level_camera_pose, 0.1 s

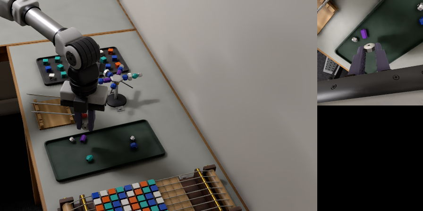R -131 851 937, 0 100 0, 99 0 -13, 20. Base. Camera 930, 5 64 77, 100 -7 0
R467713484500600500599500487020 B500500500

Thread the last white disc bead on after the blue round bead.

R473711495500600500599500484000
